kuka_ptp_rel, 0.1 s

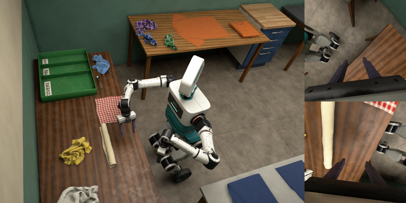R joints 84 18 -67 80 91 -92 -29, 508 5 117, -1 34 -94, -100 -1 1, 80. L joints 119 61 -97 110 110 -102 5, 399 290 178, 0 0 -100, 70 71 0, 60. Torso joints 262. Base. Camera 945 895 1606, -37 -56 -74, -89 43 12

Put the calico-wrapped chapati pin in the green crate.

R: PTP_REL {A1 -0.05, A2 -0.08, A3 -0.03, A4 -0.34, A5 0.01, A6 0.03, A7 -0.25}
L: PTP_REL {A1 -0.12, A2 -0.19, A3 -0.07, A4 -0.27, A5 -0.06, A6 0.05, A7 -0.11}
SET_base({forward 2.3, left 0.0, turn_left -0.06})
